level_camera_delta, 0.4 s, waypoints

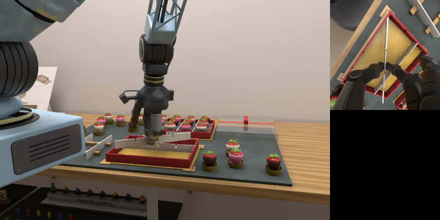R -50 273 887, -9 98 18, -35 -20 92, 0, tips 0 -12 174, 30 95 176, 0 8 177, -30 95 176. Camera 353, 0 21 98, 100 2 0

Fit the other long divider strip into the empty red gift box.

R495502502472545494500t500514493i500500499m500476487r500501500
